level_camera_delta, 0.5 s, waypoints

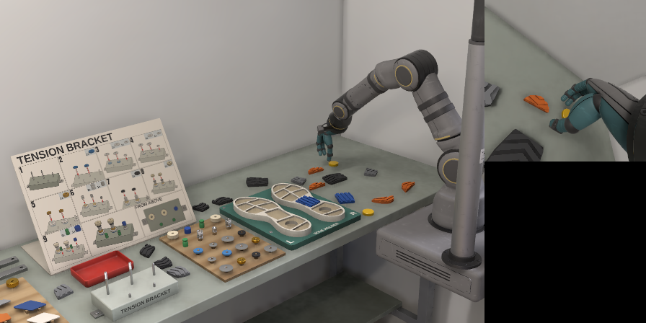R 233 789 2010, -1 100 0, -32 0 95, 40, tips 13 13 104, 18 66 105, 4 65 105. Base. Camera 844, -1 37 93, 100 4 0

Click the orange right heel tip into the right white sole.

R470538502501500499499t500500500i500500500m500500501
